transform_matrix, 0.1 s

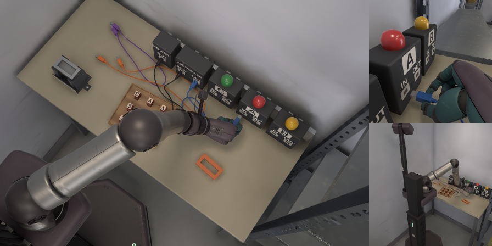R 630 -285 54, 60 -13 -79, 3 -98 18, 4, tips 14 33 124, 16 60 125, 7 44 68, -10 41 60, -21 40 55. Camera 183 -386 1461, 24 16 -96, 58 -81 0
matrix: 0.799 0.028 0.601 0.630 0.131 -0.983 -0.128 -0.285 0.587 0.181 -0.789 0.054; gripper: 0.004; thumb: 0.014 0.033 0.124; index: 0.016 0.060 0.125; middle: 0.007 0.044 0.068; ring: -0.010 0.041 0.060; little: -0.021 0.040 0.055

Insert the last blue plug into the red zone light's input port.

matrix: 0.799 0.027 0.601 0.633 0.131 -0.983 -0.129 -0.285 0.587 0.181 -0.789 0.054; gripper: 0.000; thumb: 0.015 0.038 0.123; index: 0.016 0.056 0.124; middle: 0.007 0.044 0.067; little: -0.020 0.040 0.056
